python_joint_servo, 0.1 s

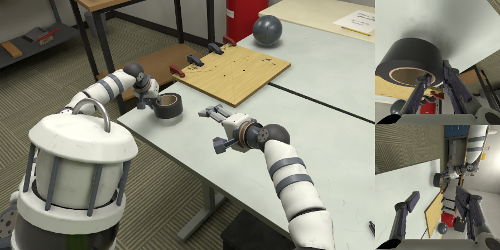R joints 139 20 85 71 -36 -41 44, 563 101 943, 18 89 -42, 4 42 91, 80. L joints -39 140 -117 40 99 65 -150, 661 473 803, 44 20 -88, -49 87 -5, 21. Torso joints 295. Camera 69 -331 1501, 52 56 -64, 68 -73 -8
right.servo_j([2.422, 0.351, 1.492, 1.238, -0.622, -0.721, 0.764])
right.gripper.move(0.080)
left.servo_j([-0.687, 2.446, -2.043, 0.700, 1.730, 1.141, -2.620])
left.gripper.move(0.021)
torso.move(0.295)

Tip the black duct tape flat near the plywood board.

right.servo_j([2.421, 0.352, 1.493, 1.239, -0.622, -0.721, 0.763])
left.servo_j([-0.716, 2.434, -2.075, 0.740, 1.656, 1.053, -2.596])
left.gripper.move(0.000)
